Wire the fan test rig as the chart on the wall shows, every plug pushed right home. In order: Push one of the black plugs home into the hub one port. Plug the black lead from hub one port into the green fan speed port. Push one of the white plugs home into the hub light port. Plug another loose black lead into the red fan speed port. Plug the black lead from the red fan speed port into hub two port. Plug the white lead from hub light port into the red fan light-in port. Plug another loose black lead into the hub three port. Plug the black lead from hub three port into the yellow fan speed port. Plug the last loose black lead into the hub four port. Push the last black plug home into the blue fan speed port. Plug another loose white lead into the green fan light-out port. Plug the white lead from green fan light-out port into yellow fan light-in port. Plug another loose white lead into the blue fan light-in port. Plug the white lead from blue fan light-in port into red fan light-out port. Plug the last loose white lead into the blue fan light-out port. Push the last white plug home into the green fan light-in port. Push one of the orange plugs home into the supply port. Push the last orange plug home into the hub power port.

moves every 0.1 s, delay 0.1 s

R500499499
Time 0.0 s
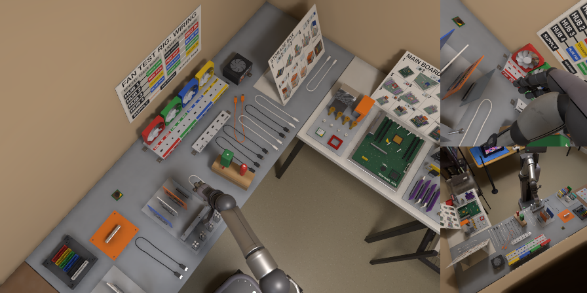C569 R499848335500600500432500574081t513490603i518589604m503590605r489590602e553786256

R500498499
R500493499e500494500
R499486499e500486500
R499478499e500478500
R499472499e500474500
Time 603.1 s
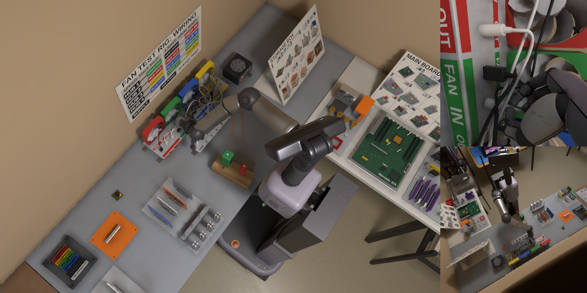C569 R474899439516582555405497533000t514532590i516546591m505537557r492534551e542812424

Rt501507497i501494497m500501498
Ri501493497r500501498
R501509499499500496500t501504499i500496499m500500501r500500501
R500504500498500494500t501499501i500501501m500499504r500500504
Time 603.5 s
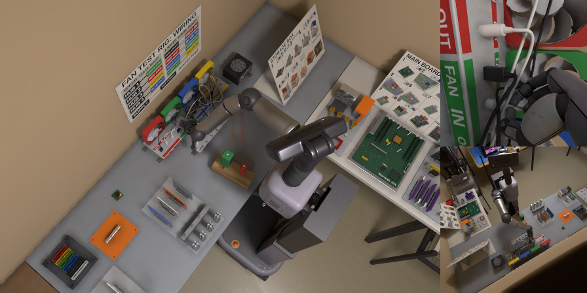C569 R474900439514582556406494533000t514532589i516546590m505537555r492534549e542813424

R500500500498500494500t500495501i499505501m500498505r500500506
R501497500t500494502i499506502m500500506r500500505
R501496500t501494502i499507502m500501505r500500504
Rt500497501i499504501m500501505r500500503
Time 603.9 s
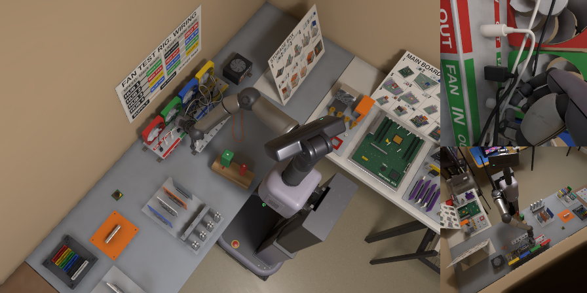C569 R474900439518582554406499533002t514529590i515550591m505536559r492534554e542811424

Rt500499500i500501500r500500501
R500498500t500501500i500499500r500500499
hold
Rm499501501
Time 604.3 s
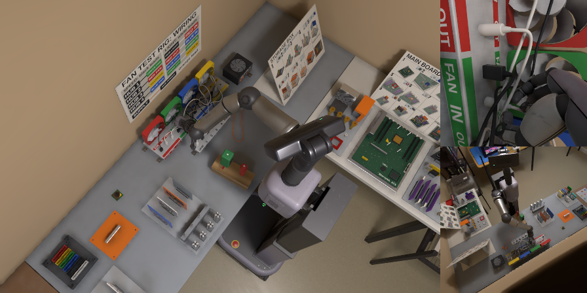C569 R475899439519582554406500533006t514526591i515553592m506536563r492534556e542811424

hold
R500498498
R499489493m500501500
R499479487498500501500t500499500i500501500
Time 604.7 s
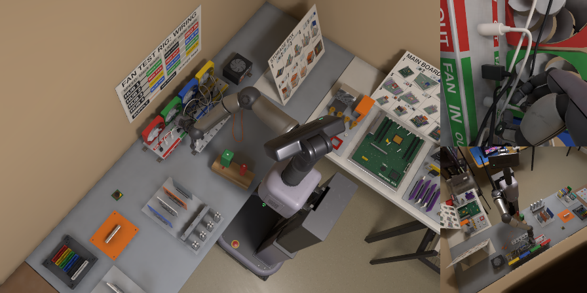C569 R474899439519582554406500533005t515527591i515553592m505537564r492534555e542811424

R506466483491500506500
R516457483484500511500t500498500i500501500m500500499e534467528
R527456489476499516500m500499499e556469542
R535461495471498518500t500498500i500502500e572479547
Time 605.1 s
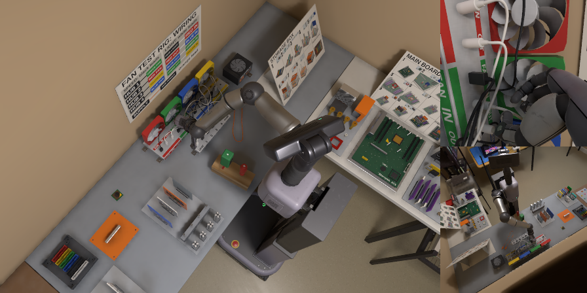C569 R475890434514587548406497533007t515526591i515554592m505537563r492534555e546803427

R536466501467498518500
R534470503465498516500t500498500
R529473506463499514500
R524476507463500511500t500498500i500501500
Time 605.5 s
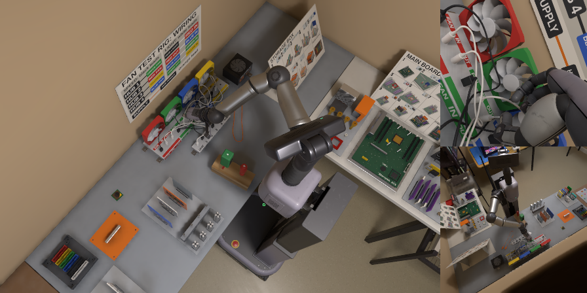C569 R486878433493599515407488534009t514524591i515555592m505536563r492534555e571798441

R517481507468501509500
R511485505474501507500
R508489503479501505500e506476494
R506492501480501504500i500501500e480453481
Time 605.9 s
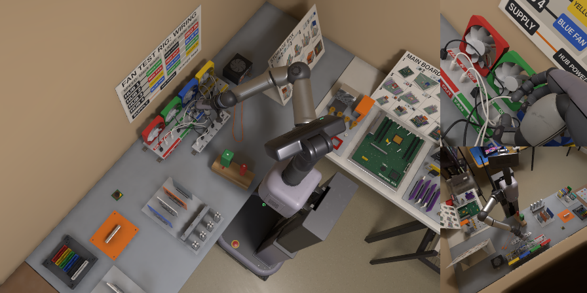C569 R493872434480596478408490538012t514522591i515556592m505536563r492534555e588796444

R507489506478503506500e464441470
R509486511473507508500
R511484512468510510500
R513488510465511511500
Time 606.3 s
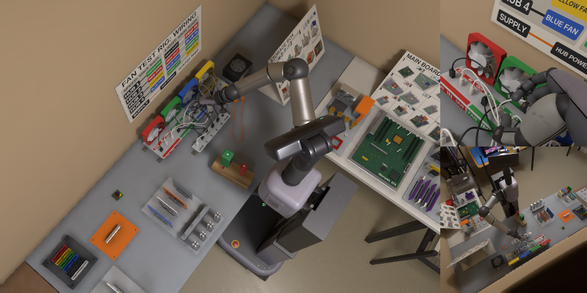C569 R495868434472585455410493543012t514522591i515557592m505536563r492534555e580781437

R514493509467515512500
R515498510472520512500
R517504513481527509500
R520509516490531504500
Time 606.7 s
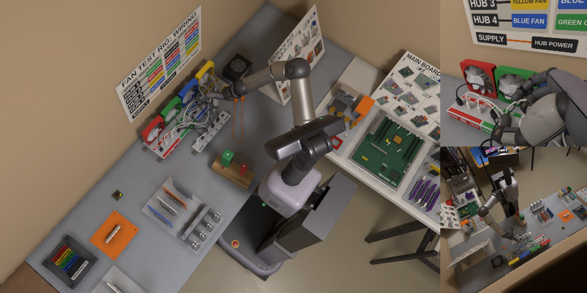C569 R498865437455562435417499556012t514522591i515557592m505536563r492534555e584784439

R522513516496533499500e523505503
R521513514500534495500e492484493
R517513513502536492500
R514511512503538491500
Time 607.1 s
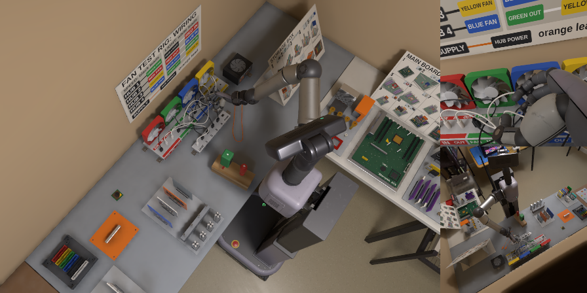C569 R505867443429551451445503583012t514522591i515557592m505536563r492534555e594788441

R511508509502539491500
R508504505501540491500
R506502501500540492500e444482471
R503501498500539492500
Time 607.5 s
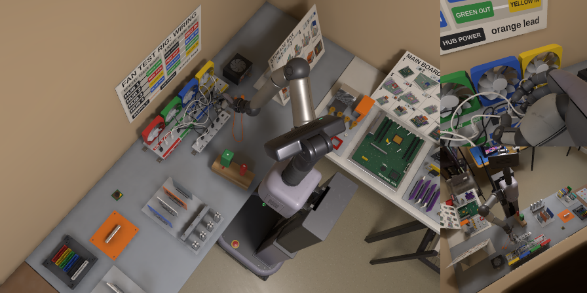C569 R508870447420559485486506599012t514522591i515557592m505536563r492534555e579779436

R502501497499539493500
R501501497498539494500
R502501498497539494500
R503502499496539494500
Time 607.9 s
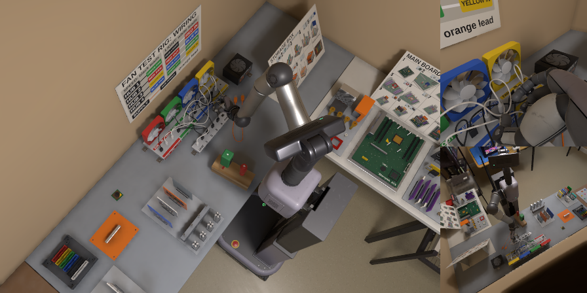C569 R509871448427565519531507595012t514522591i515557592m505536563r492534555e563776427

R505504502495539494500
R510508507495539494500
R516513514494539493500
R523520521494539492500
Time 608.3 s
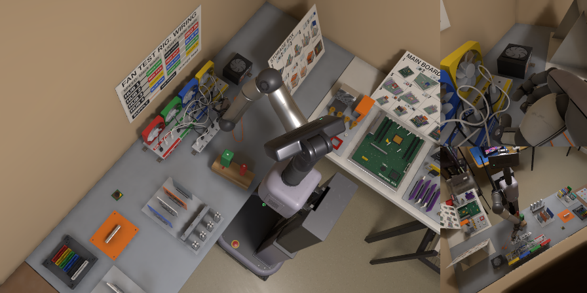C569 R511873450446571545569508572012t514522591i515557592m505536563r492534555e554778423

R530528527494538492500
R537538529494538493500
R539544528496535494500
R539546524498532495500
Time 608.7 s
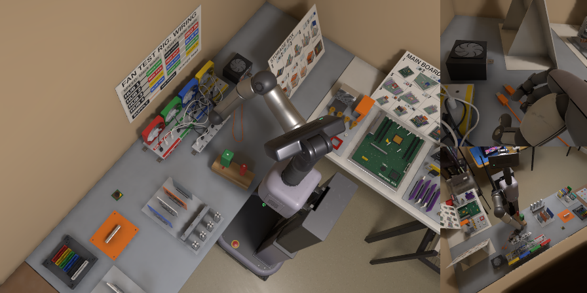C569 R522882459475578557594504534012t514522591i515557592m505536563r492534555e552787427

R533542519500525497500
R527534513501520498500
R519524508501513499500
hold
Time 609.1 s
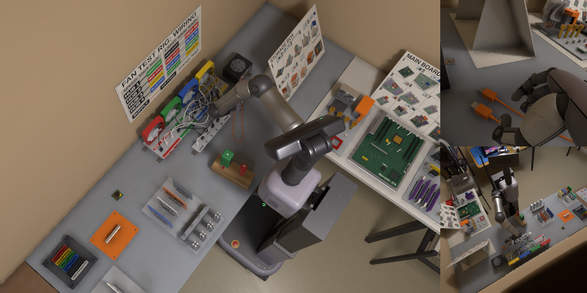C569 R534896466498580560600500502012t514522591i515557592m505536563r492534555e552802431

hold
hold
R500499499
hold
hold
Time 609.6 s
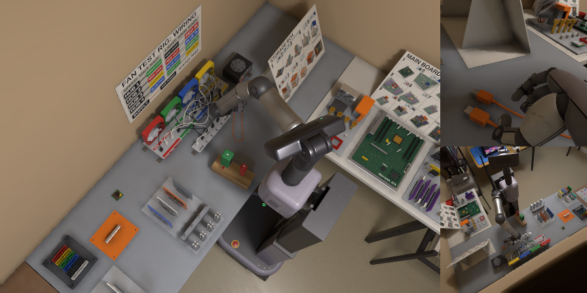C569 R537900467502580560600500496012t514522591i515557592m505536563r492534555e552805432

hold
hold
R499499499
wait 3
R500505504500501499500
R500513509501502499500
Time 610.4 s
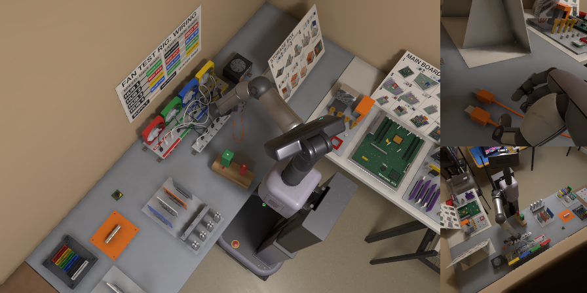C569 R537900467502580560600500496012t514522591i515557592m505536563r492534555e552805432

R500521515501502500500
R500525518501502500500
R500525517501502500500
R500522514
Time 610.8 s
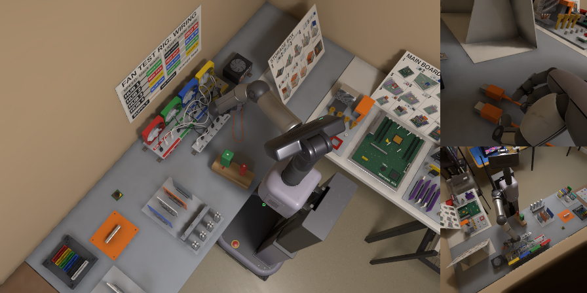C569 R537907472504579561600499494012t514522591i515557592m505536563r492534555e551812432

R500516509
R500511505
hold
hold
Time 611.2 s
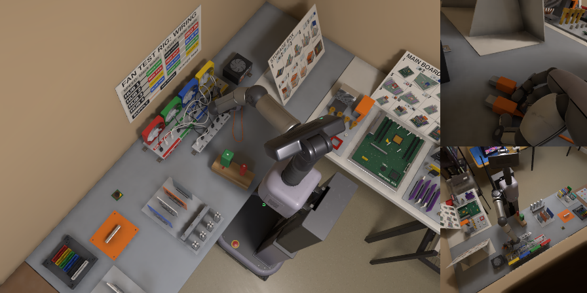C569 R537912476505579561600499493012t514522591i515557592m505536563r492534555e550820431

R500500499
Rt500504500i500495500
Rt500505500
Ri500494500
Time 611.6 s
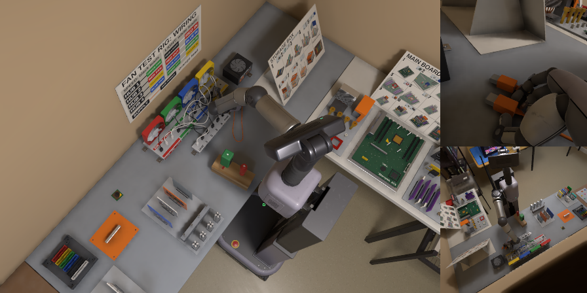C569 R537913476505579561600499493009t514524591i515555592m505536562r492534555e550821431

Ri500494500
Rt500497499i500499499
Rt501512493i503486491m500500499r500500499
Rt504525483i506476480m500500497r500500497
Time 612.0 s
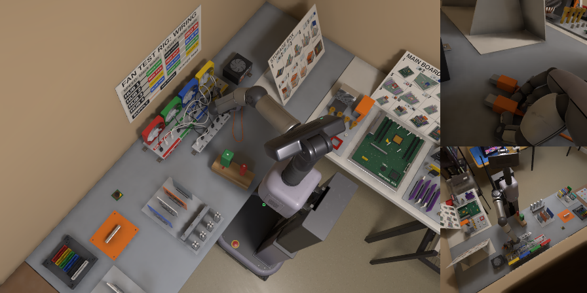C569 R537913476505579561600499493006t514525591i515551592m505536562r492534555e550821431

Rt506532475i508472473
Rm500500497
Rt505531474i508471472m500500497r500500498
Rt504530473r500500498
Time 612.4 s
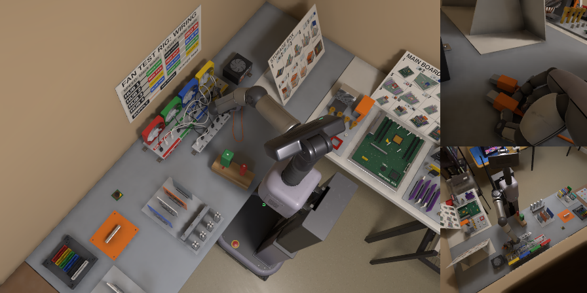C569 R537913476505579561600499493004t516528591i515552592m505536559r492534553e550821431

Rm500500497r500500498
hold
Ri509469471m500500497r500500498
R500500499
hold
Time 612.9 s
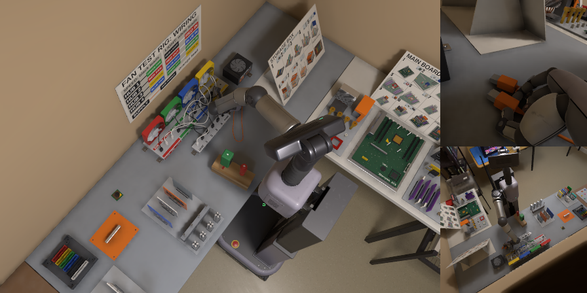C569 R537913476505579561600499493003t516530590i515553592m505536555r492534550e550821431

Rt504528474m500501499r500501498
hold
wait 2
R502493499500498500500m500501499r499501499
R504485500500495500500
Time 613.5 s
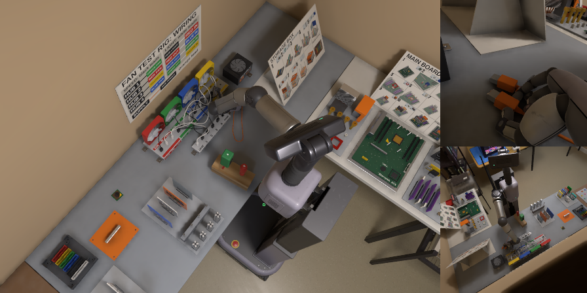C569 R537913476505579561600499493003t516530590i515553592m505537553r492535547e550821431

R507473504500491500500
R511467506500485501500
R517470511500479501500
R523477516499473501500
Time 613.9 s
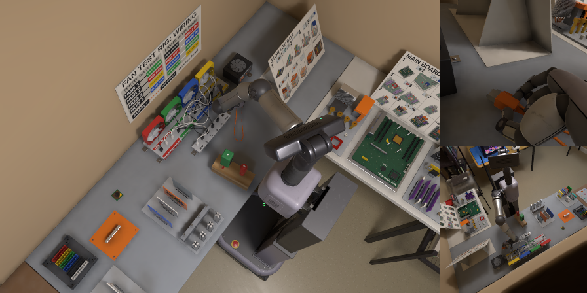C569 R539905478497579561600500505004t516530590i515553592m505538552r491536547e553812433

R526486519499470500500
R528492521498468500500
R527497521498468500500
R526501522497468500500
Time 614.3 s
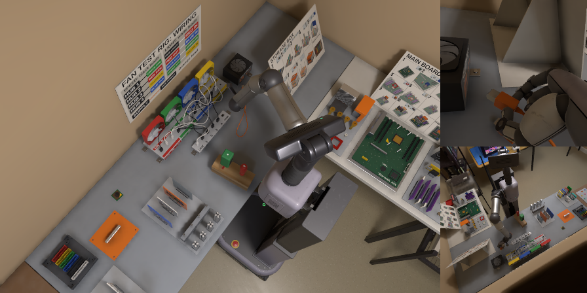C569 R547900484476580556592501539004t516530590i515553592m505538552r491536547e561800437

R523508524497469500500
R519515525496470499500
R509518524497475499500
R499517522498482499500
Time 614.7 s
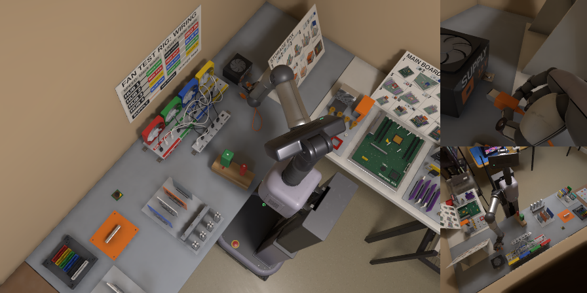C569 R555904492459582541573503568004t516530590i515553592m505538552r491536547e571798441

R492512517499490499500
R490507511
R492503505
hold
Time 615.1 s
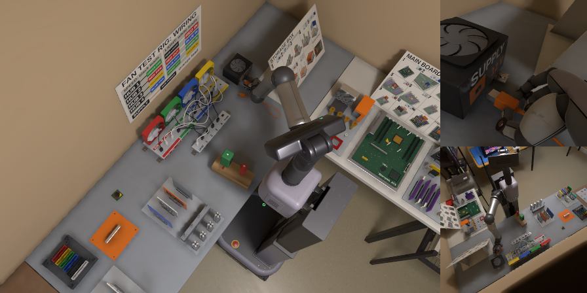C569 R553908497455583534564503577004t516530590i515553592m505538552r491536547e573803442

hold
hold
R499499502500494499500
R499498505499489499500
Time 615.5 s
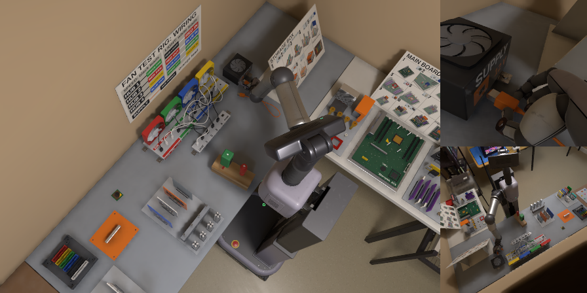C569 R552908498455583534564503577004t516530590i515553592m505538552r491536547e573803442

R498498506499489499500
R497498504
R497499503
R497500501
